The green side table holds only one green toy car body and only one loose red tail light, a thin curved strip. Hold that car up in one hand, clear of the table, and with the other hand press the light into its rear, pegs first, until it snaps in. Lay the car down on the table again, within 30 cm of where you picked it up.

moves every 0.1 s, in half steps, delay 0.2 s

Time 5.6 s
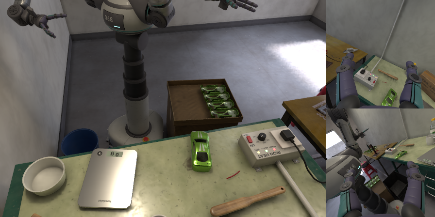C544 R401595462596507472472540413083t500450596i508549597m492549597e368565522 L566565440555507417419478445083t500550596i508451597m492451597e495534469

hold
R501500497501502497500 L501504496503502501500
R503502490504504494500 L498510488507504502500e504506482
R505506483511508490500 L496520476511508502500e504512464
R508510474518510485500 L495528463517512505500e507516461
R509510467521514482500 L494534460519516506500e508514469
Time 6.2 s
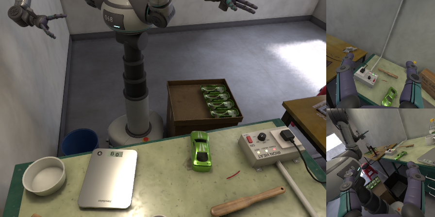C544 R401595460595504469471545415083t500450596i508549597m492549597e367565520 L565567437552511415418480447083t500550596i508451597m492451597e495535465

R511510464522516479500 L494534460521516505500e508512474
R512510464524516477500 L491534458521514505500
R512512462525516476500 L490534459520514503500
R510512462525516476500 L488534460520516503500
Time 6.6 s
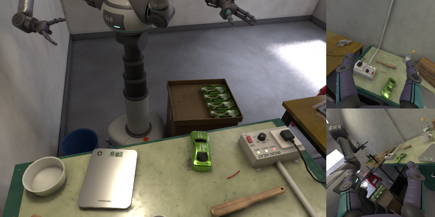C544 R403598452591496459471562427083t500450596i508549597m492549597e368568516 L564574428542526413413484453083t500550596i508451597m492451597e497538459

R511512464524516477500 L488532460520516503500
R511512464523516475500 L486532460520516503500
R509512465522516473500 L482532462520516503500
R509512467522514473500 L480530462520516503500
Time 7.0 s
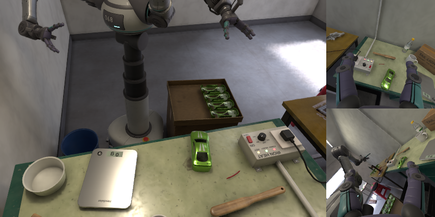C544 R406600444584488448476579444083t500450596i508549597m492549597e368572511 L561582420531541414408489462083t500550596i508451597m492451597e497541454

R509512467520514474500 L481530464520516501500
R508512468520514472500 L479530465520516501500
R506512470519514470500 L475530466520516501500
R507514472519512470500 L473528467521516499500
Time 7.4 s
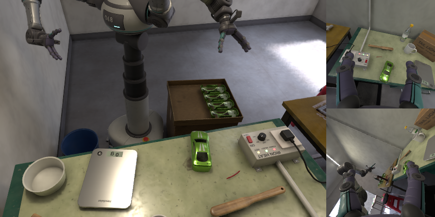C544 R407603436575480437489590459083t500450596i508549597m492549597e369576507 L556589412520554418404492471083t500550596i508451597m492451597e497543450

R507514472517512471500 L474526469521516499500
R505512473515512469500 L472526470519516500500
R504512475514510467500 L470526470519516500500
R505514477513510466500 L468524471521518499500
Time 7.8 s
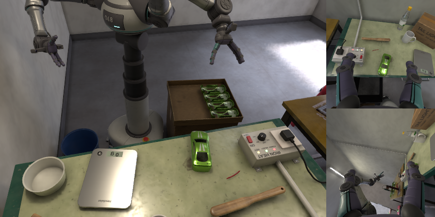C544 R408606430563473427507595471083t500450596i508549597m492549597e370582503 L550595405511565425402496482083t500550596i508451597m492451597e495547447

R505514477511510466500 L467524474521518499500
R505514479509508465500 L467524474518516498500
R504514482509508465500 L470524475518516498500
R503514484509508465500 L473520478516514498500
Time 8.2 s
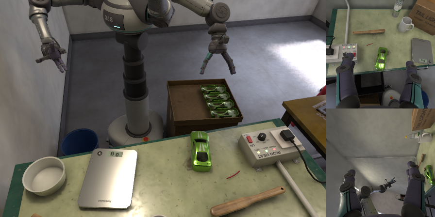C544 R409609425550465421530593478083t500450596i508549597m492549597e371589499 L543601399503576435400499494083t500550596i508451597m492451597e492550444

R503514486506508464500 L479516484513512500500
R502516489504506463500 L487508492
R503516490502504463500 L495502498503502501500
R504516494502504463500
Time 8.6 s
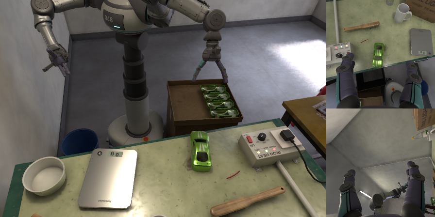C544 R409612422535457417553582480083t500450596i508549597m492549597e374596496 L538604396498581442400500503083t500550596i508451597m492451597e490553442

R505516496500504464500 L500500500
R504516499497504463500
R504518501495502463500
R505518502494500464500
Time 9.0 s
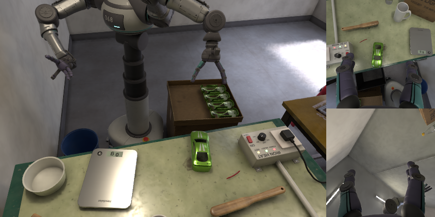C544 R410615421520449416573565478083t500450596i508549597m492549597e377604494 L538605395498582443400500503083t500550596i508451597m492451597e490553442

R506518504491500463500
R507518508489500464500e528534490
R508520510490500465500
R508520510490498465500
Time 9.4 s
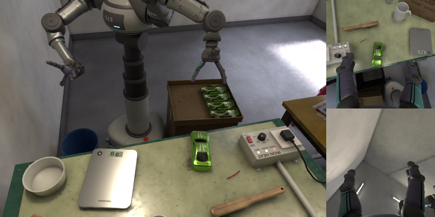C544 R411619422504441420587541474083t500450596i508549597m492549597e382612492 L538604395498582442400500503083t500550596i508451597m492451597e490553442

R507520513487498464500
R507518514486498467500
R507518514487498469500
R506514511489500476500
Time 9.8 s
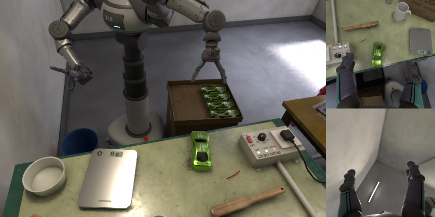C544 R412623424489434425595515473083t500450596i508549597m492549597e388620492 L538605395498582443400500503083t500550596i508451597m492451597e490553441

R505510507492500484500
R501504504495500491500
hold
R501500502
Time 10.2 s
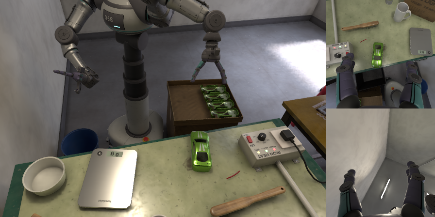C544 R413626426480432430596501473083t500450596i508549597m492549597e392624492 L538605395498582442400500503083t500550596i508451597m492451597e490553441

hold
hold
R500502500 L501502502e497508497
R500510500e499508498 L501510502e497516497
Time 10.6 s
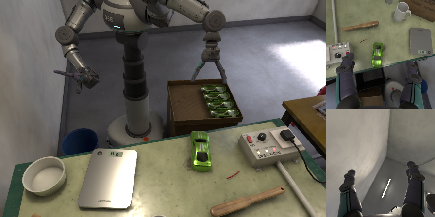C544 R413626426480432430596500473083t500450596i508549597m492549597e392624492 L538605395498582442400500503083t500550596i508451597m492451597e490553441

R500520500e499518498 L500520500e497522499
R500528500e500530500 L500528500e500530500
R500538500499500498500e500538500 L500538500e500538500
R500546500e502544499 L500546500e500544500
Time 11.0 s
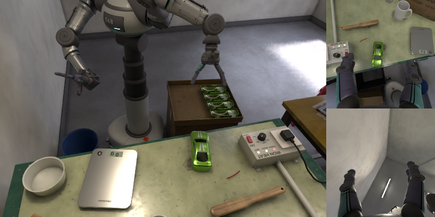C544 R413630426480432430596501473083t500450596i508549597m492549597e393628492 L538609395498582443400500503083t500550596i508451597m492451597e490557441

R500554500e504550501 L500554500e501546497
R500552500e505548502 L500552500e501546497
R500544500e501544502 L500544500e500542500
R500540500e498542501 L500540500e498542501
